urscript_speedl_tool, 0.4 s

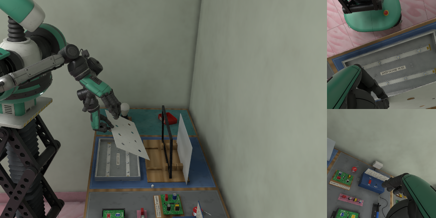R -177 544 1087, 0 100 0, 99 0 -17, 96, tips 15 -12 123, 21 106 124, 4 106 125, -13 107 122, -28 104 102. L -195 824 1478, 80 51 31, 43 -85 30, 0, tips 15 -41 124, 17 -51 126, 6 -45 63, -10 -43 56, -22 -42 51. Base. Camera 1015, 3 43 90, 100 -7 0

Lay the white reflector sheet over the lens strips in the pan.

speedl(in_tool([0.000, 0.000, 0.000, 0.00, 0.00, 0.00]), a=5) # right
rq_move(0) # right
set_thumb([0.000, 0.000, 0.000]) # right
set_index([0.000, 0.000, 0.000]) # right
set_middle([0.000, 0.000, 0.000]) # right
set_ring([0.000, 0.000, 0.000]) # right
set_little([0.000, 0.000, 0.000]) # right
speedl(in_tool([0.050, -0.165, 0.001, -0.58, -0.52, 0.23]), a=5) # left
rq_move(255) # left
set_thumb([0.000, 0.000, 0.000]) # left
set_index([0.000, 0.000, 0.000]) # left
set_middle([0.000, 0.000, 0.000]) # left
set_ring([0.000, 0.000, 0.000]) # left
set_little([0.000, 0.000, 0.000]) # left
set_base([0.000, 0.000, 0.000])
